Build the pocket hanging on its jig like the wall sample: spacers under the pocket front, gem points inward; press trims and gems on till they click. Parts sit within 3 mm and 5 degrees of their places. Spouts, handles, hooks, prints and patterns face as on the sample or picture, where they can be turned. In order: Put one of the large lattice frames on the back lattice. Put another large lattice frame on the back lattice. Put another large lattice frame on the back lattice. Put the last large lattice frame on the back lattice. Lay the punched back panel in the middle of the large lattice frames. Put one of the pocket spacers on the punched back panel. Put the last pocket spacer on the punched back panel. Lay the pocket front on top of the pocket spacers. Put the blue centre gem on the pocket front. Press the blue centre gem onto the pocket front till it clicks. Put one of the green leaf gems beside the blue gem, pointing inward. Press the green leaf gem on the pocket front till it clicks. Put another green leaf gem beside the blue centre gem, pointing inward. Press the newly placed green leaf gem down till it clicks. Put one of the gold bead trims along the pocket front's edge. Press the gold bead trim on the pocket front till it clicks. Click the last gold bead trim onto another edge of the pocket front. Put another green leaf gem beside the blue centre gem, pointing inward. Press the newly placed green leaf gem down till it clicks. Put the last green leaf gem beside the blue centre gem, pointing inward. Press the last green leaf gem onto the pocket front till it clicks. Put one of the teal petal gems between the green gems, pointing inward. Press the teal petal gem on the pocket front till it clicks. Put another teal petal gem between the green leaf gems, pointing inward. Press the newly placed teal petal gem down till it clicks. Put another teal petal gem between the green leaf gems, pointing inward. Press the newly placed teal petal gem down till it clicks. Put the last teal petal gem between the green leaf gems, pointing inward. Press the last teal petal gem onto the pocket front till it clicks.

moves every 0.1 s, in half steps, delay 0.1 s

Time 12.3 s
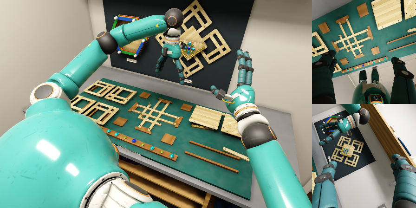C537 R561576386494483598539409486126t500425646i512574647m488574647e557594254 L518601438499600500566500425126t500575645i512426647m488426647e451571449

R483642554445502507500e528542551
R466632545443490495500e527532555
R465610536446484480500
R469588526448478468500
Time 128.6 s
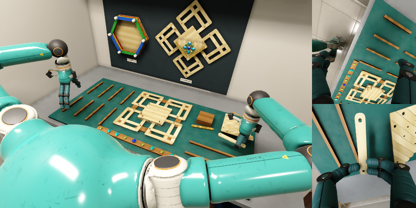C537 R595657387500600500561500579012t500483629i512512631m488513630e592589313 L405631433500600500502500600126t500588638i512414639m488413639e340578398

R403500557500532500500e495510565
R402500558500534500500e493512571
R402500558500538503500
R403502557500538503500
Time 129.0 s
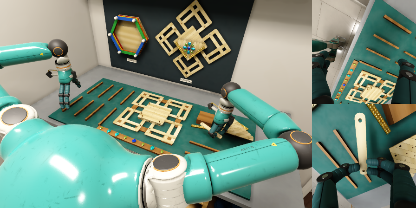C537 R574657400500600500578500563012t500483629i512512631m488513630e591591326 L405631434500600500502500600126t500588638i512414639m488413639e340578398

R405500558501540501500
R405500558501540501500
R405500558501540501500e462510585
R405500558501542501500e456504583
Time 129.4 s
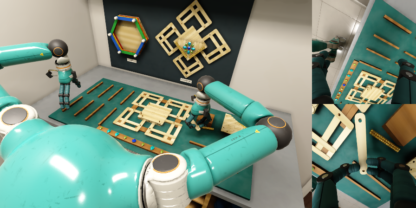C537 R550657414500600501594500534012t500483629i512512631m488513630e586595344 L405631434500600500502500600126t500588638i512414639m488413639e340578398

R403500557501542501500e450502580
R403500557501540501500
R405500558501538501500
R405500558500538500500
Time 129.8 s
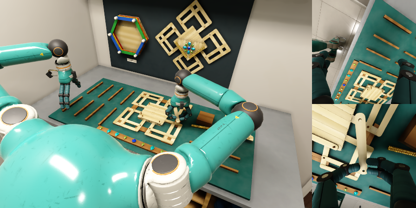C537 R529657427500600502600500504012t500483629i512512631m488513630e575596362 L405631434500600500502500600126t500588638i512414639m488413639e340578398

R405500558500536500500
R403500557501534501500
R403500557501532501500e410498561
R405498558500528500500e402494555
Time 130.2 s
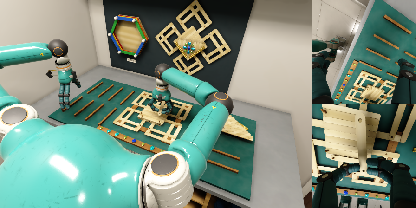C537 R508657439501600502597500477012t500483629i512512631m488513630e558598378 L405631434500600500502500600126t500588638i512414639m488413639e340578398

R410500555500524500500
R420506548503520500500
R443520536503512500500
R464532523503506500500
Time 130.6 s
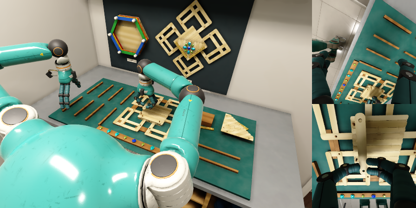C537 R489658450501600502592499461012t500483629i512512631m488513630e536598389 L405631434500600500502500600126t500588638i512414639m488413639e340578398

R483534512
R496526504
R500514500500500500500
hold
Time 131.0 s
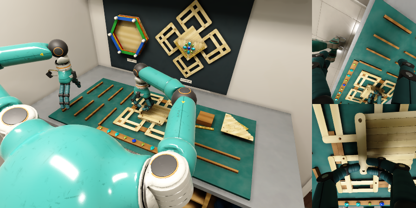C537 R486665452502600502591499459012t500483629i512512631m488513630e530602390 L405631434500600500502500600126t500588638i512414639m488413639e340578398

hold
hold
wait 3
R500502503
R500504503499502499500
